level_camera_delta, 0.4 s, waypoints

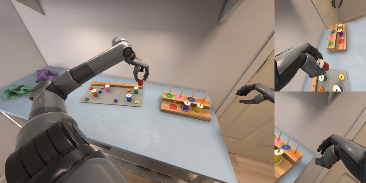R 526 369 396, -18 87 47, 7 -46 88, 23, tips 17 27 123, 25 66 125, 6 66 125, -14 67 121. L 22 354 545, -1 100 -2, -91 -2 -41, 29, tips 17 -23 124, 25 -67 125, 6 -68 125, -13 -41 60. Base. Head 41 40. Camera 549, 0 64 77, 100 0 0

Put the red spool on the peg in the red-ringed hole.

R500500500500500500501t500500500i500500500m500500500r499500500 L644483448501511499485t501494499i500504499m500502499r500500501 B500500500 E500500
